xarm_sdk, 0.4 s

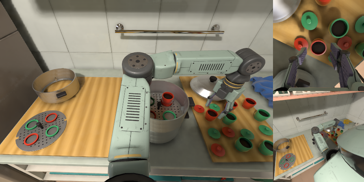R 570 -416 88, 0 0 -100, -92 -40 0, 63. Base. Camera 238 -10 559, 72 -9 -69, -12 -99 0
arm.set_servo_cartesian([569.8, -416.2, 88.0, 179.9, 0.0, -66.3])
arm.set_gripper_position(447)
base.move(0.0, 0.0, 0.0)

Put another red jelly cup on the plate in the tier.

arm.set_servo_cartesian([569.9, -415.2, 56.5, 179.9, 0.0, -66.5])
